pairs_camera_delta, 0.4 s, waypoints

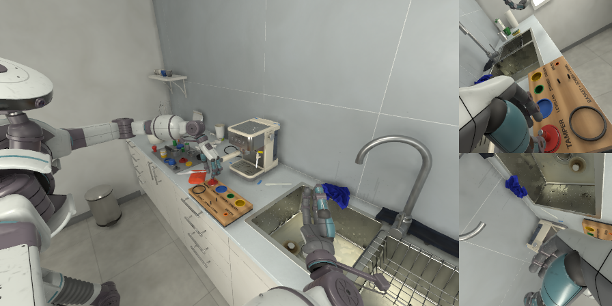R 238 111 577, 6 -95 31, 7 31 95, 36, tips 21 30 153, 34 86 155, 9 86 155. L -98 103 1124, 4 89 46, -76 -27 59, 26, tips 21 -35 153, 34 -81 155, 9 -81 154. Base. Camera 696, -5 -89 -45

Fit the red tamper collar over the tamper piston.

R: position x=+0 y=+0 z=+1 thumb thumb_x=+0 thumb_y=+0 thumb_z=+0 middle middle_x=+0 middle_y=+0 middle_z=+0 | L: position x=-8 y=-29 z=-4 rotation rx=-0.2 ry=-2.7 rz=-1.3 grip=+16 thumb thumb_x=+0 thumb_y=+9 thumb_z=+0 index index_x=+0 index_y=-9 index_z=+0 middle middle_x=+0 middle_y=-9 middle_z=+0 | base forward=+0 left=+0 turn_left=+0.0
